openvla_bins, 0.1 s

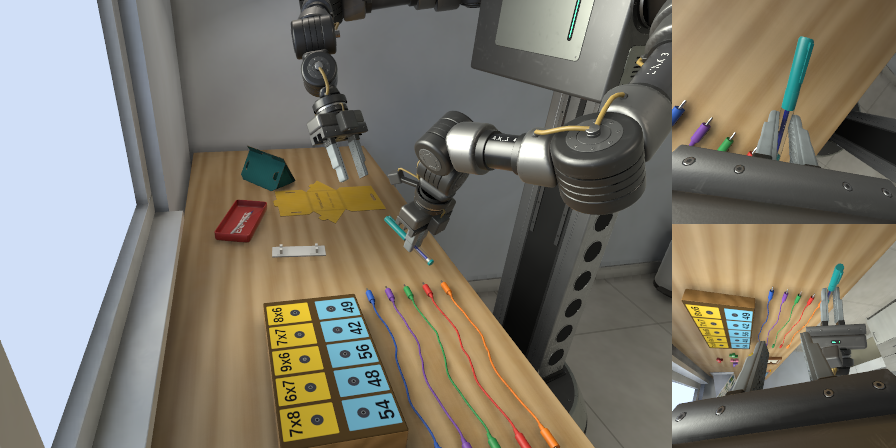R 33 -100 924, 31 95 -6, 78 -22 58, 40. L 163 40 986, -14 66 74, 79 -38 49, 13. Base. Camera 1323, 3 -88 -48

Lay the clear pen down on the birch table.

128 128 128 128 128 128 93 128 128 134 116 127 120 1 128 128 128
